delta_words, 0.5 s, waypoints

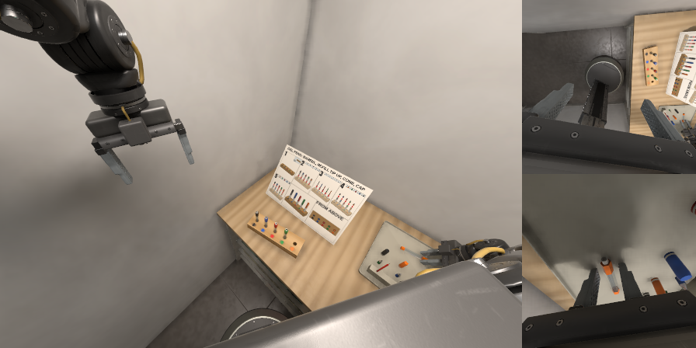R 688 770 252, -35 91 24, -56 0 -83, 32. L -208 249 259, 4 100 -8, 88 0 48, 110. Base. Camera 792, 0 72 69, 100 0 0

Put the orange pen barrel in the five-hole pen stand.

R away 1 close 23 L right 0 B500500500
